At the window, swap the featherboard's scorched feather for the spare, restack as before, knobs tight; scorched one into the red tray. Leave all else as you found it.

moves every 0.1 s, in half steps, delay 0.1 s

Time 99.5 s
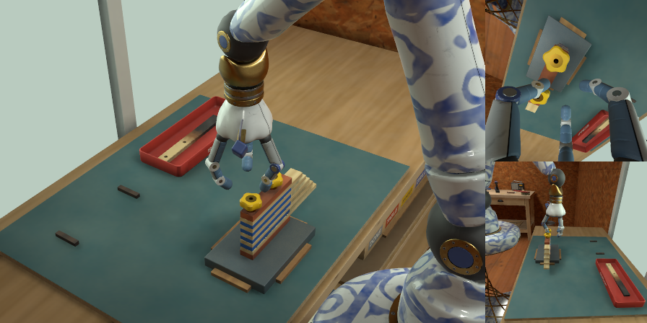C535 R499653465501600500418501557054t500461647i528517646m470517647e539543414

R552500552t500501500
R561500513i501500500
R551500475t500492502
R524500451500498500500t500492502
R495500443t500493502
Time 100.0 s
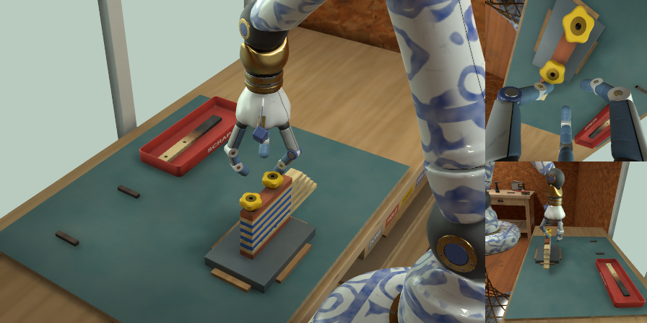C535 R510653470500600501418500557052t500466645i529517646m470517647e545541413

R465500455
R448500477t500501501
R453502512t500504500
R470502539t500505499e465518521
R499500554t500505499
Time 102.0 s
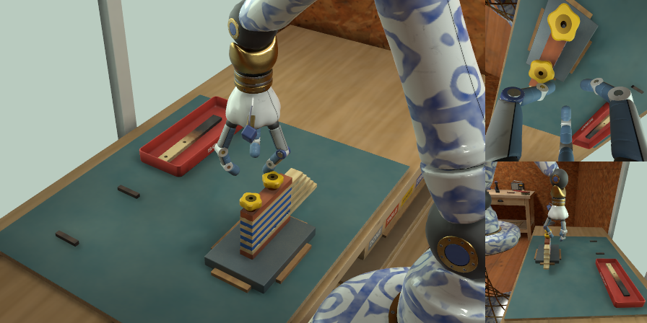C535 R508654472500600500418500557049t500471646i530517646m470517647e542542415

R504500447t500494501
R472500442t500494501
R451500468t500499500
R446500499t500502500
R464500532t500503499
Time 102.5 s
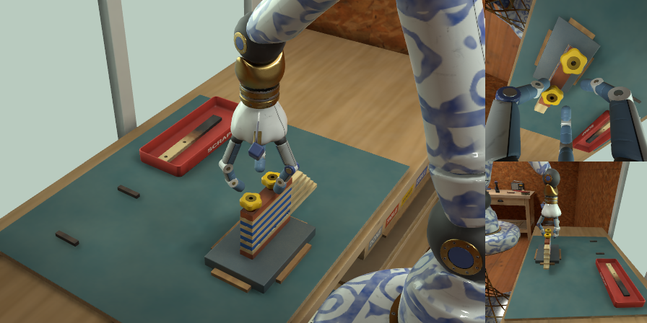C535 R503654462501600501417500556055t500462647i530517646m470517647e541542411

R490500551t500504499
R522500556t500505499
R551500548
R559502510
R551500475t500494502
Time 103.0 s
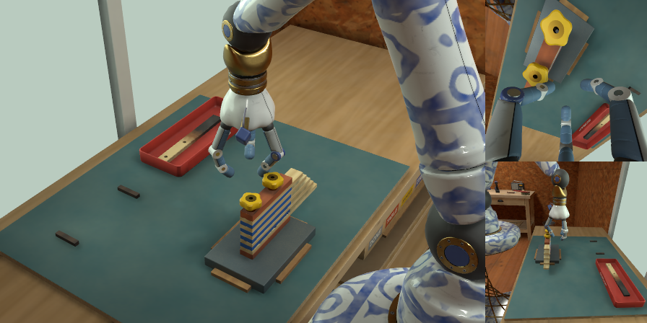C535 R506654473500600500418500557049t500471645i530517646m470517647e541543416

R524500451t500493502
R495500443t500492502
R463500452
R448500477
R455502512t500502499
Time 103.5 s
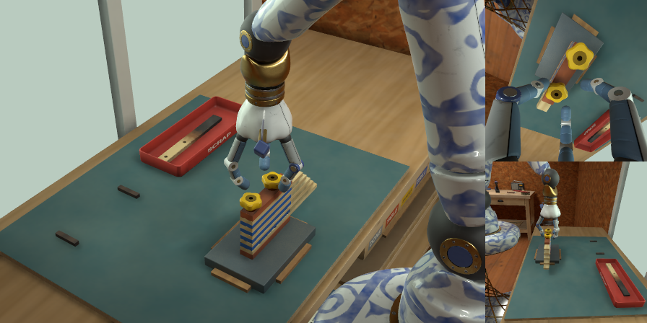C535 R505654462500600501417500556055t500461648i530517646m470517647e543541411

R471502538t500503499
R499500554t500505499
R531500559t500505499
R558500537t500499500
R561500498t500495501
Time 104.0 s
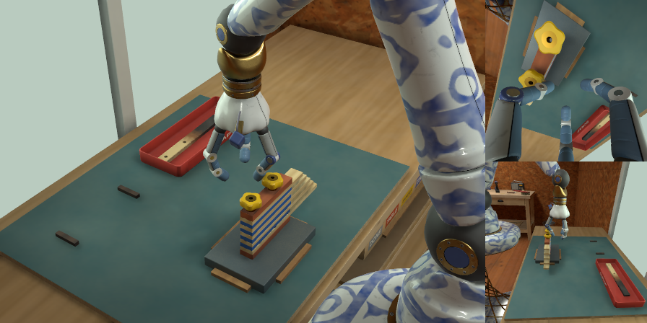C535 R503654472500600500418500557049t500471645i530517646m470517647e540544416

R541500464t500494502
R517500447t500493502
R483500443t500494502
R456500457t500498501
R449502490t500501500
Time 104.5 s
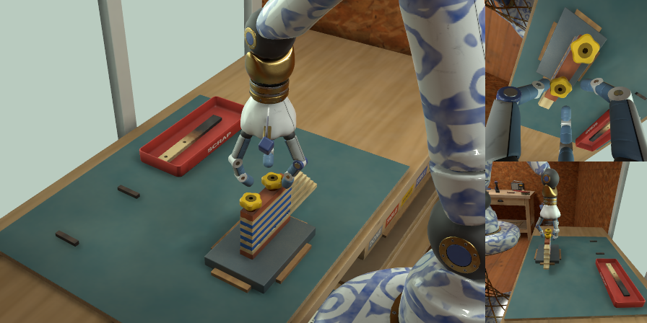C535 R507654463500600501417500556055t500462648i530517646m470517647e544541410

R456502523t500502499
R481500547t500503499
R509498557t500505499
R545500556t500506499
R565502528
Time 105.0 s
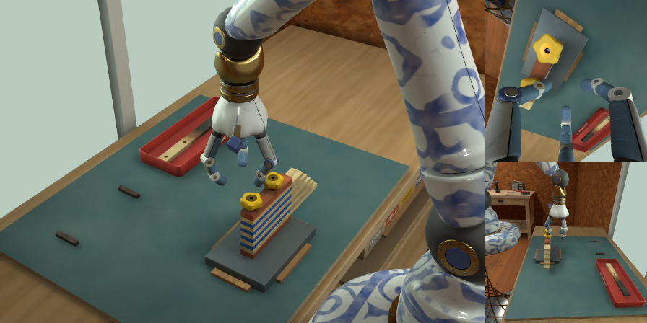C535 R501654470500600500418500557049t500471645i530517646m470517647e539544416

R557500468t500495501
R542498424500492500500t500494501
R524500430499454498500t500487503
R506502456499414498500t500482505
R499500489500396500500t500494502
